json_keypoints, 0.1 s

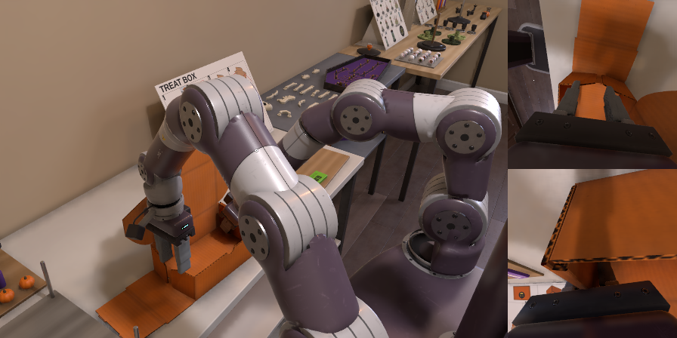R 520 -107 825, 51 -10 -85, -2 99 -14, 23. L 471 106 880, -9 -1 -100, 100 4 -9, 45. Base. Camera -73 502 1526, 55 -64 -53, -74 -67 4
{"right": {"points": [458.5, -94.8, 927.1, 520.0, -128.4, 827.4, 519.0, -86.3, 821.6]}, "left": {"points": [481.8, 106.3, 999.8, 503.7, 107.0, 877.4, 438.7, 104.5, 883.2]}, "base": [0.0, 0.0, 0.000]}

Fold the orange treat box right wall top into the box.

{"right": {"points": [458.7, -97.9, 915.7, 520.7, -131.5, 816.5, 519.7, -90.1, 810.6]}, "left": {"points": [480.7, 106.5, 990.6, 502.3, 107.0, 868.0, 436.6, 104.5, 874.3]}, "base": [0.1, 0.0, 0.000]}
